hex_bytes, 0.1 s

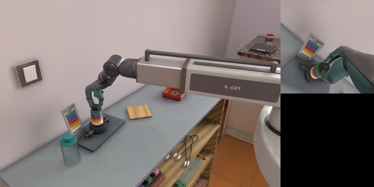R -198 530 852, 1 100 -1, -83 1 56, 22, tips 15 28 122, 24 65 123, 6 66 123, -8 28 69, -17 30 59. Base. Camera 1535, 0 48 87, 100 1 0

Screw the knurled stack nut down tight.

8058018017F881FA88EB78008008008008008008008008008018097F2800800800800800800
